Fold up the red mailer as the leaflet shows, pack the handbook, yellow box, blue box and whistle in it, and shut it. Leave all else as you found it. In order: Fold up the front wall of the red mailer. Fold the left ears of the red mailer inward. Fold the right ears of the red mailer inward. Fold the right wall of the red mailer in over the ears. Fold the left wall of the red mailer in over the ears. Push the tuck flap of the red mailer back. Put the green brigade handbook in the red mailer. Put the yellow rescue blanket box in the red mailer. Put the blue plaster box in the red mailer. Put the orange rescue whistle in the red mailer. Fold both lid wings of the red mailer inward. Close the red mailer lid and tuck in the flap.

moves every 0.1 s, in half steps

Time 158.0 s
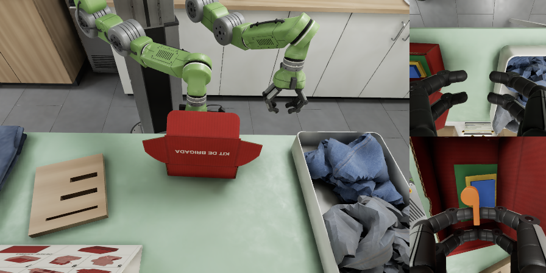C551 R490672382498597475497475403003t518489630i518508630m482506629r482494629e431617445 L561651399500597476600500500030t518523631i518477630m482477630r482523631e518620471

R498500499
hold
hold
hold
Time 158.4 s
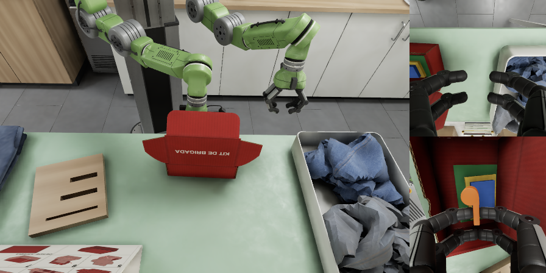C551 R490673381498597475497475403003t518489630i518508630m482506629r482494629e431617445 L562651399500597476600500500030t518523631i518477630m482477630r482523631e518620471

R474526487501498498500
R456556475505498497500
R462568474
R485556480
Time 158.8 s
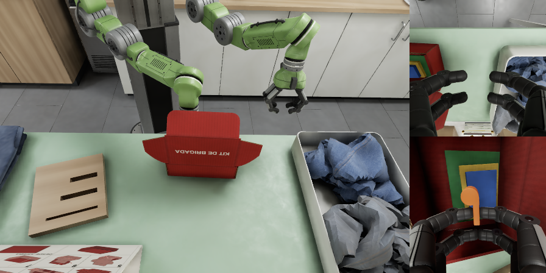C551 R484682377500598478497478403003t518489630i518508630m482506629r482494629e428621444 L561651399500597476600500500030t518523631i518477630m482477630r482523631e518620471

R497540488
R499524494t500504498i500493496m500494497r500506497
R498510499t500501499i500497499m500498499r500502499
Rt500499500i500501500m500501500r500499500
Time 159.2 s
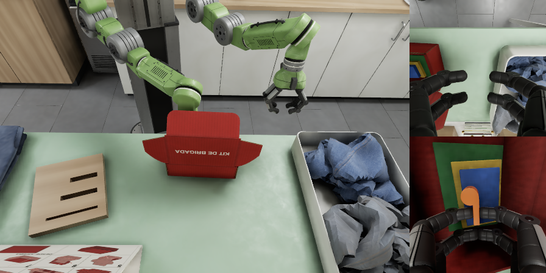C551 R484688375500598478497478403003t518489630i518508630m482506629r482494630e429623443 L562651399500597476600500500030t518523631i518477630m482477630r482523631e518620471

Rt500499500
Rt500498500i500502500m500502500r500498500
Rt500498500i500502500m500502500r500498500
Rt500494500i500507500m500507500r500493500
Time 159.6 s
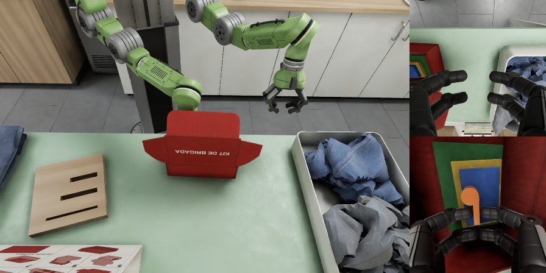C551 R484688375500597478497478403008t518487630i518510631m482508630r482492630e429623443 L561651399500597476600500500030t518523631i518477630m482477630r482523631e518620471

Rt500492500i500509499m500511500r500489500
Rt500495500i500508500m500510501
Rr500494501
hold
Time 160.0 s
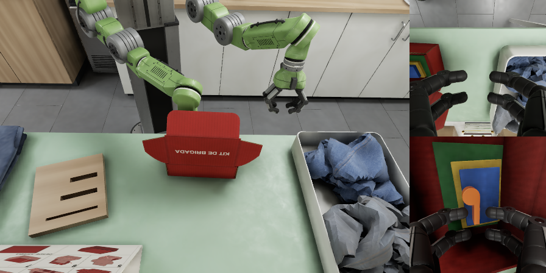C551 R484688375500597478497478403024t518480630i518519630m482519630r482482630e428623443 L561651399500597476600500500030t518523631i518477630m482477630r482523631e518620471

hold
Rr500499500
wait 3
R499474502
R498446503
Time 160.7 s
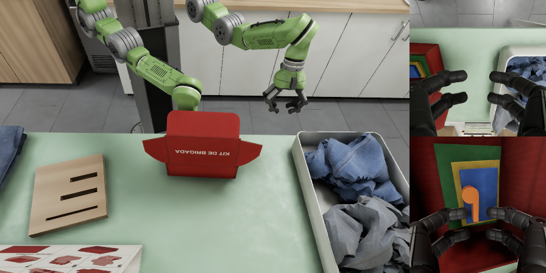C551 R484685375500597477497477403024t518480630i518520631m482519631r482480631e428622443 L561651399500597476600500500030t518523631i518477630m482477630r482523631e518620471

R492418507
R486404517
R480400538e484476520
R476410552e479490529
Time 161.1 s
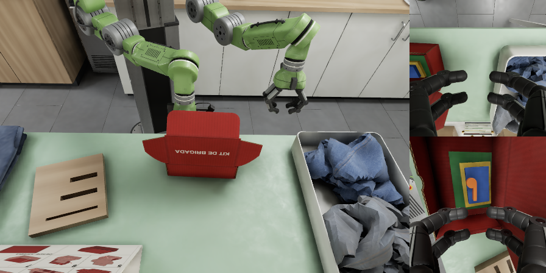C551 R482666380500597477497477403024t518480630i518520631m482519631r482480631e426617446 L561651399500597476600500500030t518523631i518477630m482477630r482523631e518620471

R482444539e487498520
R492478517e498498506
R498498503e501500498
Re501500498
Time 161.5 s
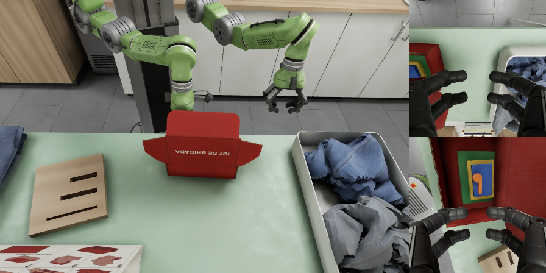C551 R480661384500597477497477403024t518480630i518520631m482519631r482480631e424616449 L561651399500597476600500500030t518523631i518477630m482477630r482523631e518620471

hold
hold
hold
B499505495
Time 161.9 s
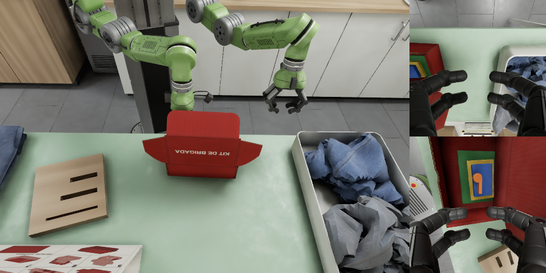C551 R480661384500597477497477403024t518480630i518520631m482519631r482480631e424616449 L561651399500597476600500500030t518523631i518477630m482477630r482523631e518620471

B496515487
B493527478
B491537470
B490546462
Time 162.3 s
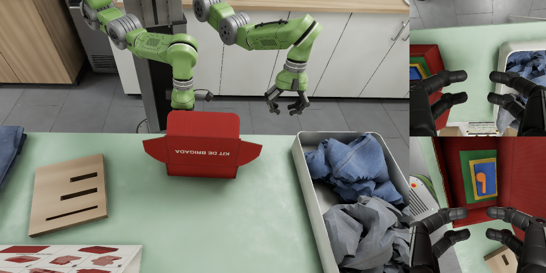C551 R481661388499597478490478403024t518480630i518520631m482519631r482480631e429616455 L563651397499597476600500493030t518523631i518477630m482477630r482523631e524620472

B488553456
B487557452
B487559450
B488559450
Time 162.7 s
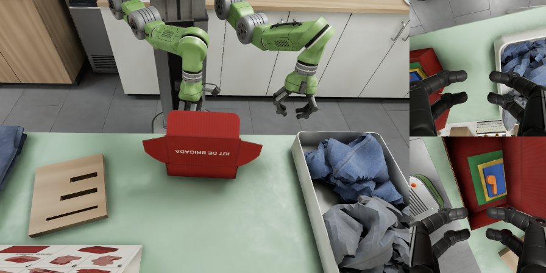C551 R486661396495597478477477405024t518480630i518520631m482519631r482480631e442616469 L568651394495597476598500479030t518523631i518477630m482477630r482523631e539620473

B488558451
B488554455
B489548460
R496498502 B491540466
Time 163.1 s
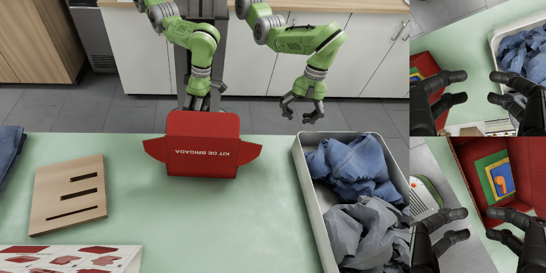C551 R491661403492597479465477409024t518480630i518520631m482519631r482480631e457616481 L573651390492597477594500467030t518523631i518477630m482477630r482523631e554620472

B493530474
B495520483
hold
hold
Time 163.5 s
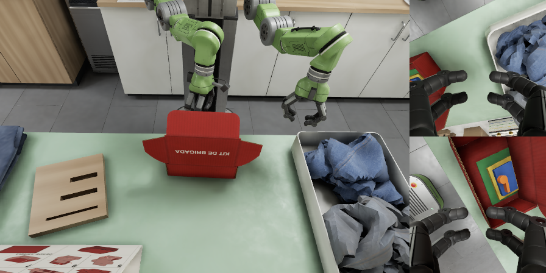C551 R492661404491597479461477411024t518480630i518520631m482519631r482480631e464616485 L573651388491597478593500462030t518523631i518477630m482477630r482523631e559620471

hold
hold
hold
hold
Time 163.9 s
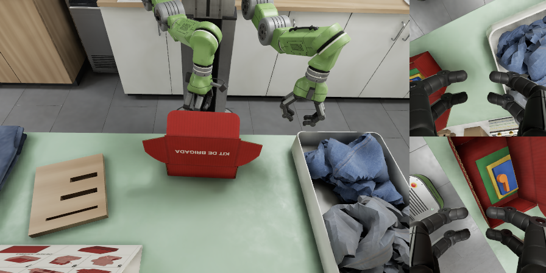C551 R492661404492597479461478410024t518480630i518520631m482519631r482480631e464616485 L572651388491597478593500463030t518523631i518477630m482477630r482523631e559620471

hold
hold
hold
hold
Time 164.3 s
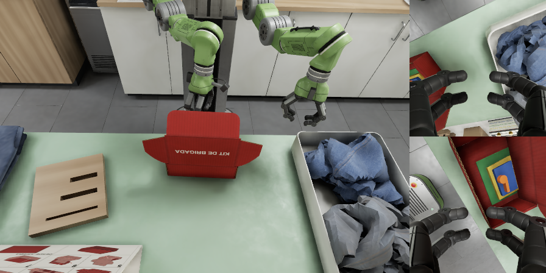C551 R492661404491597479462478410024t518480630i518520631m482519631r482480631e464616485 L573651388491597478593500463030t518523631i518477630m482477630r482523631e559620471

R473494489501468506500t500497500i500503500m500504500r500497500 L444480496504510498500
R449488474498436512500 L395464488508524499500
R434488468499422514500t500498500m500503500 L370456473511538496500
R434488468499420514500 L379460459511550493500
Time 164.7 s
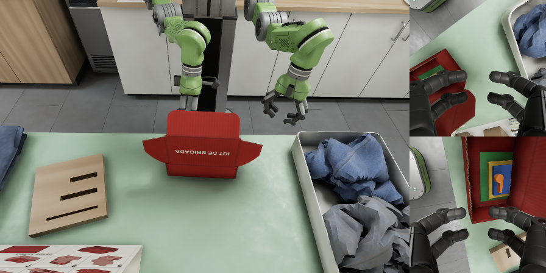C551 R482659399494597476504476403029t518477630i518523631m482523631r482478631e461618484 L553645384490598485584501445030t518523631i518477630m482477630r482523631e553614466

R437486467499420514500 L408468442509564492500
R439486467499420514500 L438476430507574491500
R441484468499420514500 L455484425505578491500
R444482471500420516500 L462488426503580493500
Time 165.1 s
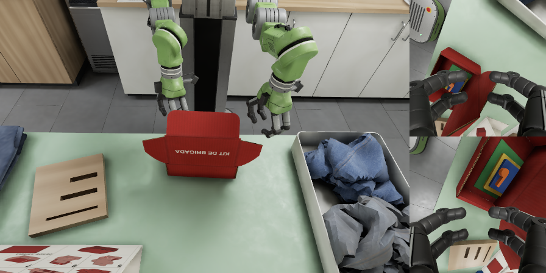C551 R469656392499596473559479422030t518477630i518523631m482523631r482477631e456620481 L539641370492600497544501410030t518523631i518477630m482477630r482523631e547602448

R444478473499420514500 L464502433501580493500
R445478476500420513500 L467514445498574493500
R446474478501420511500 L480514471498548496500
R448472479503420512500 L493504492
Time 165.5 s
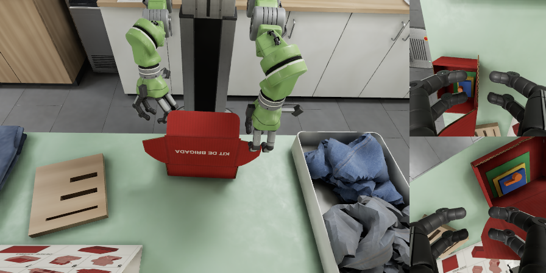C551 R458652386506597475593486467030t518477630i518523631m482523631r482477631e452619475 L534642360495600501503501400030t518523631i518477630m482477630r482523631e542596436

R453472478502420514500 L503500502497502500500
R462472477502420514500
R470472473503420512500
R478474470504420511500
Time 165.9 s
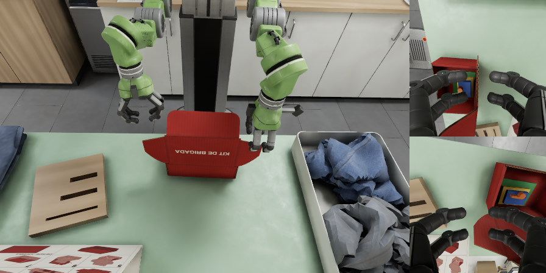C551 R451646381510598482597495524030t518477630i518523631m482523631r482477631e447614466 L534642360495600500503500400030t518523631i518477630m482477630r482523631e542597436

R488476467502420510500 L500500503
R498478465502420510500
R510480462504422511500
R520480459504422511500
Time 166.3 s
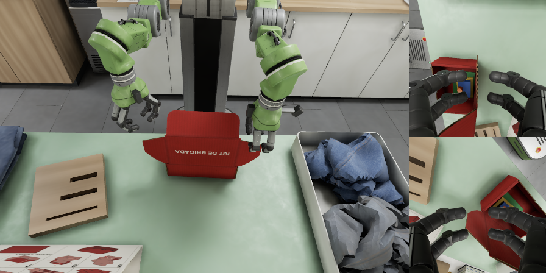C551 R451642372511599492568499573030t518477630i518523631m482523631r482477631e446605453 L534643360495600500503500400030t518523631i518477630m482477630r482523631e542597436

R524482458502420510500
R527488457502420510500
R528502461500420510500
R527512466499426507500
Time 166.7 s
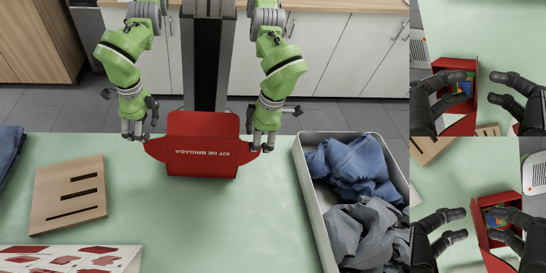C551 R456642364507600500517499599030t518477630i518523631m482523631r482477631e450597441 L534643360495600500503500400030t518523631i518477630m482477630r482523631e542597436

R518512481498452503500
hold
R502502504497498500500
hold
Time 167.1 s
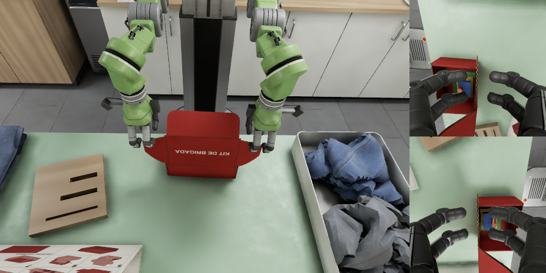C551 R457643361506600500502500600030t518477630i518523631m482523631r482477631e451596438 L534643360495600500503500400030t518523631i518477630m482477630r482523631e542597436

hold
hold
hold
R501498506
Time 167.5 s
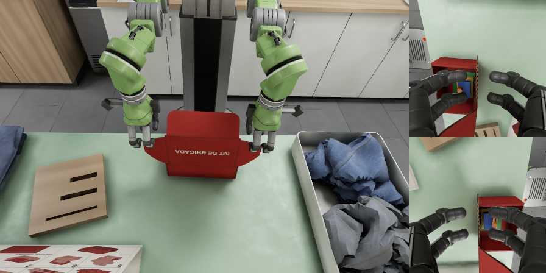C551 R457643361506600500503500600030t518477630i518523631m482523631r482477631e451596438 L534643360495600500503500400030t518523631i518477630m482477630r482523631e542597436

R502496507 L501498506
R502496507 L502498507
hold
hold
hold
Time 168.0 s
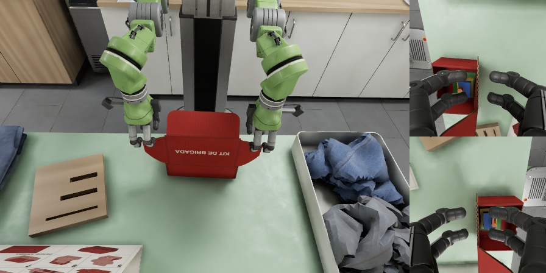C551 R458643362506600500503500600030t518477630i518523631m482523631r482477631e452597438 L534643360495600500503500400030t518523631i518477630m482477630r482523631e542597436

R503532502 L499530502
R506562502499502502500t500504500i500497500m500497500r500503500e504548498 L499562502t500496500i500503500m500502500r500497500e500512497
R505570504t500507500i500495500m500495500r500505500 L498570503t500494500i500505500m500505500r500495500
R503554502i500495500m500495500r500505500 L498552503497500500500r500495500
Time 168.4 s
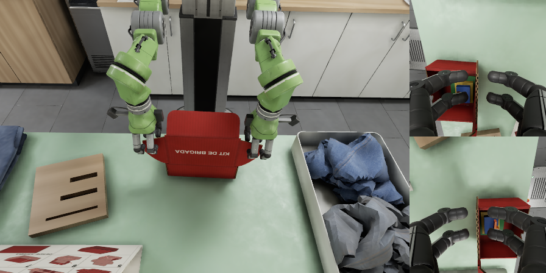C551 R459653361505600500503500600024t518481630i518521631m482521631r482480631e452604438 L534653360495600500503501400024t518520631i518480630m482479630r482521631e542600437

R500528503i500495500m500495500r500505500 L499528504t500497500i500505500m500505500r500495500
Ri500495500m500495500r500505500 Lt500498500i500505500m500505500r500495500
Rt500502500i500495500m500495500r500505500 L501498506t500498500i500505500m500505500r500495500
R501498506t500502500i500495500m500495500r500505500 L499498504t500497500i500505500m500505500r500495500
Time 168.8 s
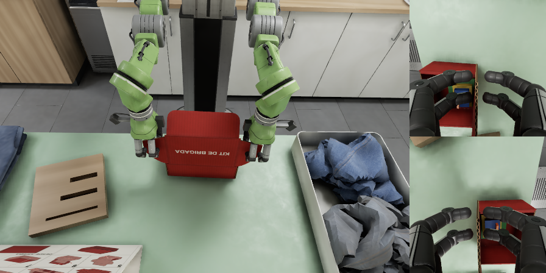C551 R459657361505600499503501600014t518484630i518515631m482515631r482486631e452606439 L534656360495600499503499400015t518516631i518486630m482485630r482515631e542603438

Rt500503500i500495500m500495500r500505500 Lt500496500i500505500m500505500r500495500
R501500506497500500500t500504500i500495500m500495500r500505500 L499500504497502500500t500496500i500505500m500505500r500495500
R500500513487498500500t500504500i500495500m500495500r500505500e500504503 L500500513487506500500t500496500i500505500m500505500r500495500e499562520
R500500526474498500500t500504500i500495500m500495500r500505500e499582553 L500500523474510500500t500496500i500505500m500505500r500495500e500556516
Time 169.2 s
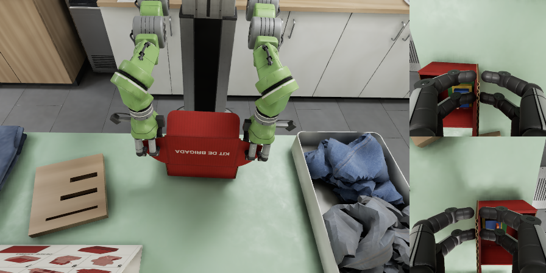C551 R459657361505600496503504600004t518489631i518509631m482509631r482491631e452607441 L534657360495600496501496400005t518512631i518491631m482491630r482509631e542608439

R500504541459498500500t500504500i500495500m500495500r500501500e498578537 L500506538459508500500t500496500i500505500m500505500r500499500e503620582
R500510554446500500500t500504500i500500499m500500499r500500499e498648611 L500510551446504500500t500496500i500499500m500501500r500500499e502590558
R501518560436500500500t500501499i500496498m500497498r500506497 L500518561435500502500t500499499i500502499m500502499r500497498
R502532565425500501500t500503497i500492495m500493495r500511494 L500532564425500501500t500497497i500507495m500506496r500490495
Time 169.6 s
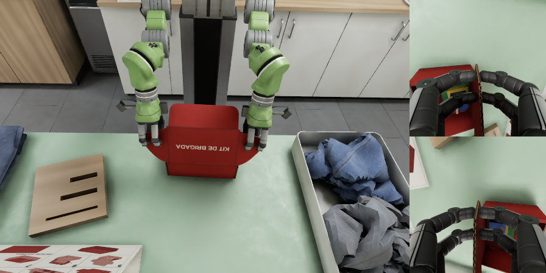C551 R459658369505593463503537593000t518492631i518507631m482507630r482491631e452634462 L534658367494593463498463407000t518508631i518492631m482494631r482510631e543630462

R501540562422500502500t500506495i500487493m500488493r500515492 L500540561420500500500t500495495i500513492m500510493r500486492
R500544551425500501500i500488493 L500544551425500501500t500493495i500513492m500511493r500485492
R499546540429500502500 L500546541430500501500i500512493
R499548533431500503500r500513492 L501548531432500499500r500487493
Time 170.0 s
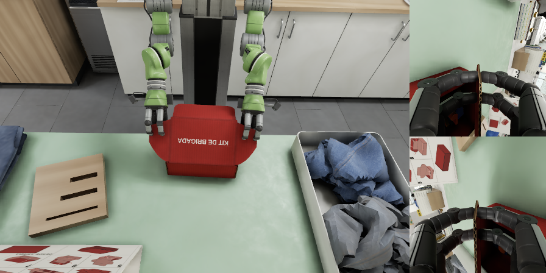C551 R459665379504561421502579561000t518491630i518506630m482506630r482492631e450655499 L534665377493561421499421439000t518508630i518494630m482494630r482508630e546652498

R497552526433500503500 L502550527433500500500
R498538519452500502500 L501538521452500500500
R500522510482500501500 L501522511483500499500i500509494
R497500495515496497500t500510494i500493495 L501500496516504502500
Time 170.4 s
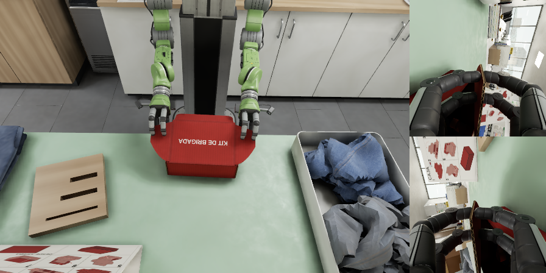C551 R459670382503533406500594533000t518488631i518503629m482507630r482492631e449658517 L534669380493533406499406467000t518512631i518497629m482493631r482508631e548656515

R497478485545490492500e503496477 L502478484545510508500i500506496e495500429
R497464475561484488500 L502464476561516513500e498488381
R498454465570478479500 L499456466567522518500
R498450460571474475500 L500450462571526521500i500510495m500512491r500487491
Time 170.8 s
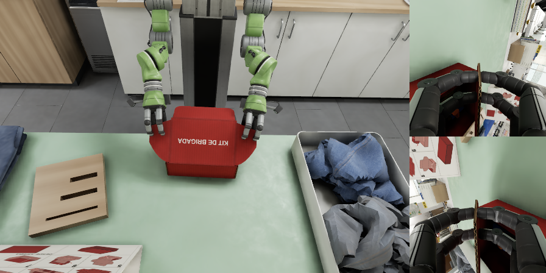C551 R460664378516564425503576565000t518492629i518506629m482506631r482492631e449652497 L534664376480564426500424435000t518508629i518494629m482494631r482508631e547653494

R498452458569474471500 L501452457571526526500
R496454453569478468500t500506498i500489495r500514491 L502454453572522529500
R495458455567486467500e477430397 L503460454567514531500t500494498m500513491e533362347
R496468461561502469500t500505498m500488491r500514490 L506468461560498530500
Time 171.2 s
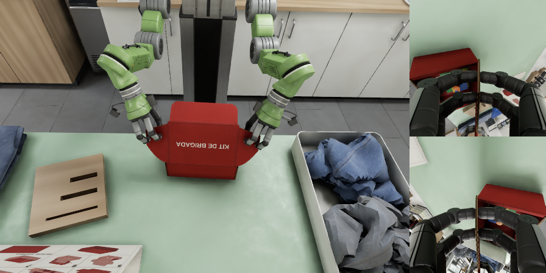C551 R460658370541584465504537593000t518492628i518506630m482507631r482493632e443635463 L533657367458585468499464407000t518508629i518494630m482494631r482508631e553631460

R496476473551524472500 L502476478547474527500
R500486500530556478500 L498486503529442521500
R507496526514584483500 L492496527515416517500t500495498m500514489
R517498539504600485500t500505498m500486489 L483498540504402514500
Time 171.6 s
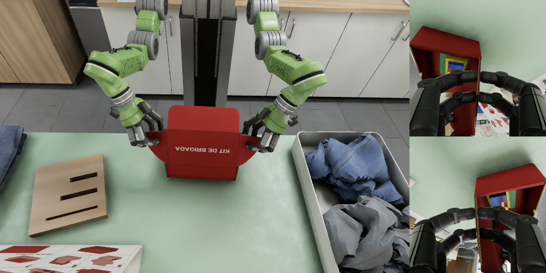C551 R460656367544585470542510590000t518491629i518506630m482508632r482494631e442631459 L532656366455585472537489408000t518508629i518494630m482493632r482507631e553626458

R526498538498604486500 L476498540500396513500
R533502529498606486500 L469502529499394514500
R536506519498604486500 L465506518499396514500
R540506511497600488500 L463506511497400513500
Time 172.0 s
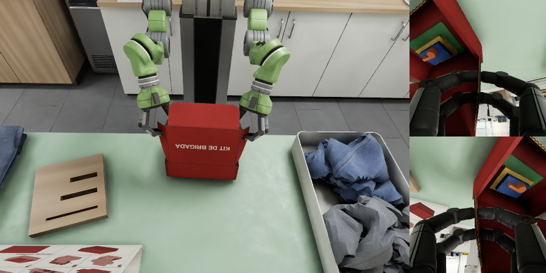C551 R466656374518582445593505537000t518491629i518505630m482508631r482493631e451642475 L527655372480582446591495458000t518509630i518494630m482493631r482507631e545637476

R536510513489586488500 L465510515489412514500
R526516526470558489500 L474518526472440513500
R514530540453532491500 L486528540454468509500
R505540548438512497500 L494540549438488504500
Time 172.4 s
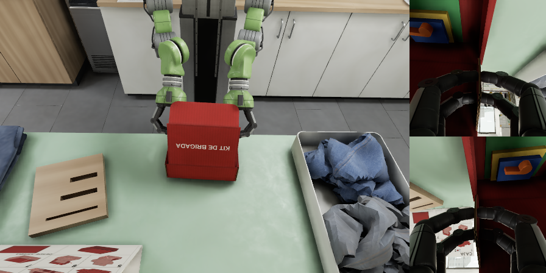C551 R470659377495569428600498492000t518491629i518506630m482507631r482493631e455649490 L523659375501569428600502504000t518509630i518494630m482493631r482508631e541644491

R501544547435504502500 L500546548435498502500
R500542536443500503500 L501542537444500499500
R501532521460498502500 L499532520460502499500
R502520507480498499500 L498522506480502499500
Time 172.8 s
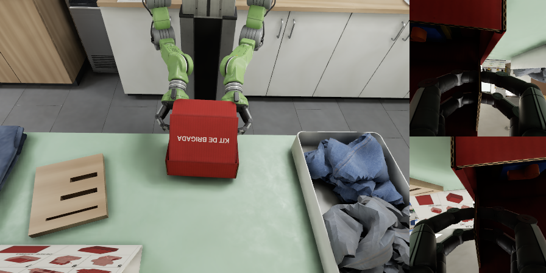C551 R470666384494537407600496492000t518491629i518506630m482507631r482493631e449656514 L523665383501537407600504503000t518509630i518494630m482493631r482508631e548652513

R502508501
R502502501499500502500
Lt500494498m500514489
L499498504
